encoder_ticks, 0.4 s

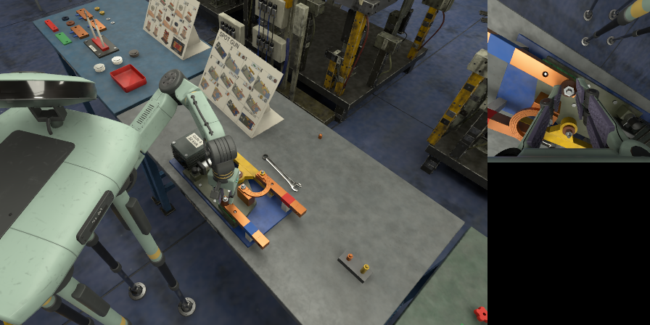R joints 14 111 71 123 -118 -94 -139, 284 -360 106, 0 0 -100, 3 100 0, 25. Torso joints 614. Base. Camera -237 -572 1005, 60 17 -79, 28 -96 0
2203,3307,2852,3444,709,975,467,25,614,0,0,2048

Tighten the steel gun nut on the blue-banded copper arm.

2202,3310,2852,3444,706,977,403,7,613,0,0,2048
